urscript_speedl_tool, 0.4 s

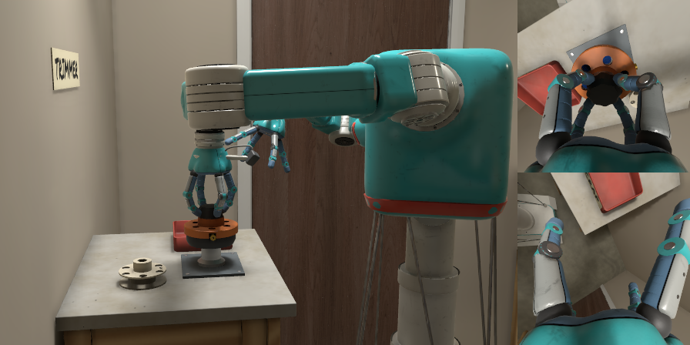R -5 220 1499, -37 90 -23, -50 1 87, 126, tips 0 -73 123, 96 0 108, 0 73 123, -97 0 108. L -96 269 1163, 0 100 0, 52 0 -85, 40, tips 0 26 122, 26 0 122, 0 -27 122, -27 0 122. Base. Camera 388, 0 16 99, 100 0 0

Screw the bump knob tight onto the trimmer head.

speedl(in_tool([0.000, 0.000, 0.000, 0.00, 0.00, 0.00]), a=5) # right
rq_move(0) # right
set_thumb([0.000, 0.000, 0.000]) # right
set_index([0.000, 0.000, 0.000]) # right
set_middle([0.000, 0.000, 0.000]) # right
set_ring([0.000, 0.000, 0.000]) # right
speedl(in_tool([0.001, -0.001, 0.005, 0.00, 0.00, -0.17]), a=5) # left
rq_move(205) # left
set_thumb([0.000, 0.013, 0.010]) # left
set_index([0.015, 0.000, 0.015]) # left
set_middle([0.000, -0.016, 0.018]) # left
set_ring([-0.016, 0.000, 0.016]) # left
set_base([0.000, 0.000, 0.000])
